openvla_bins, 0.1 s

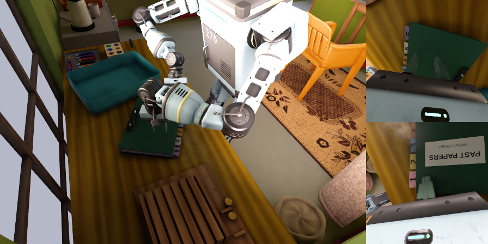R -35 -101 1133, 2 98 20, -100 3 -4, 0. L -100 34 931, 5 68 73, -99 -5 11, 39. Base. Camera 813, 2 -68 -73

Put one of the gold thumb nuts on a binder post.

128 128 128 128 128 128 0 141 137 119 128 126 130 91 128 128 128
